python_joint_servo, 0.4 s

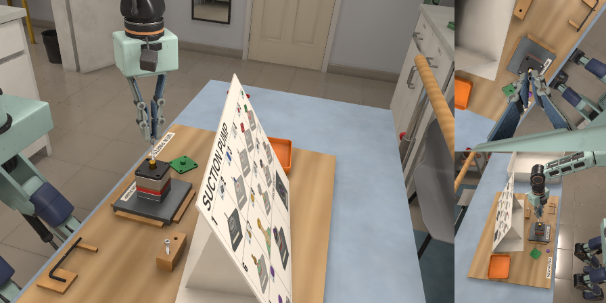R joints 21 15 22 100 -5 66 -132, 485 -15 204, 0 1 -100, -71 -71 -1, 8. Torso joints 279. Base. Camera 778 -587 569, -20 82 -54, 96 27 6
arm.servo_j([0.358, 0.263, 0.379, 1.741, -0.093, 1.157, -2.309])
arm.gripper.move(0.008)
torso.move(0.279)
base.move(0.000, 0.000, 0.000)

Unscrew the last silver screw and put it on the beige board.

arm.servo_j([0.340, 0.430, 0.246, 1.579, -0.099, 1.144, -1.837])
arm.gripper.move(0.000)
